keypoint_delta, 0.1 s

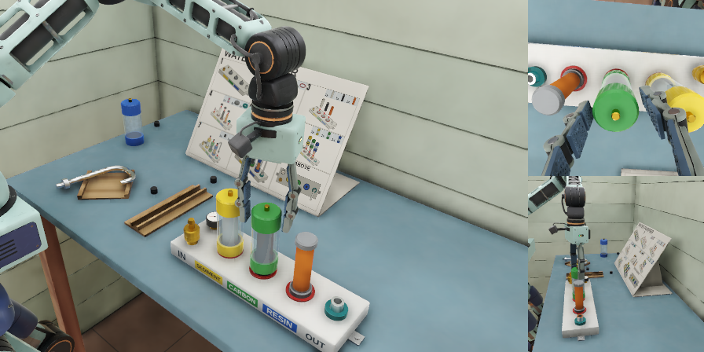R 24 469 643, 0 100 -1, -95 0 33, 65. Base. Camera 1471, 2 52 85, 100 -4 0

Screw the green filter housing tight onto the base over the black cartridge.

R500499499504500540496500464 B500500500
